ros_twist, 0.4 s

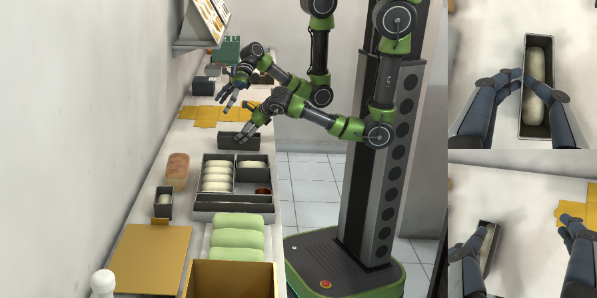R 472 -224 138, 56 -10 -82, -17 -99 0, 119, tips 0 -69 146, 12 68 147, -12 68 147. L 460 -73 54, 56 -28 -78, -45 -89 0, 0, tips 0 9 146, 12 -9 147, -12 -8 147. Base. Camera 1093 1422 726, -32 -85 -41, -94 35 1

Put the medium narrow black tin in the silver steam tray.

right_twist: {linear: {x: 0.000, y: 0.000, z: 0.000}, angular: {x: 0.00, y: 0.00, z: 0.00}}
right_gripper: {position: 0.119}
right_thumb: {thumb_x: 0.000, thumb_y: 0.000, thumb_z: 0.000}
right_index: {index_x: 0.000, index_y: 0.000, index_z: 0.000}
right_middle: {middle_x: 0.000, middle_y: 0.000, middle_z: 0.000}
left_twist: {linear: {x: 0.003, y: 0.011, z: 0.010}, angular: {x: -0.01, y: 0.00, z: 0.07}}
left_gripper: {position: 0.000}
left_thumb: {thumb_x: 0.000, thumb_y: -0.066, thumb_z: -0.037}
left_index: {index_x: 0.000, index_y: 0.045, index_z: -0.025}
left_middle: {middle_x: 0.000, middle_y: 0.038, middle_z: -0.026}
cmd_vel: {linear: {x: 0.000, y: 0.000}, angular: {z: 0.000}}
